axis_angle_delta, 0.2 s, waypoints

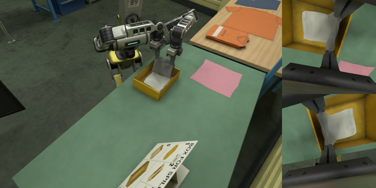R 324 96 976, 7 6 -100, 51 -86 -2, 3. L 421 152 976, -1 1 -100, -50 86 2, 4. Base. Camera 1099 -367 1622, -59 27 -76, 39 92 2

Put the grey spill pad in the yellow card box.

right position: 0.6 -1.2 -1.7; rotation: 0.72 0.58 -0.39 0.7; gripper: 0.0
left position: 0.7 -1.2 -1.7; rotation: 0.97 0.22 -0.14 0.9; gripper: 0.1
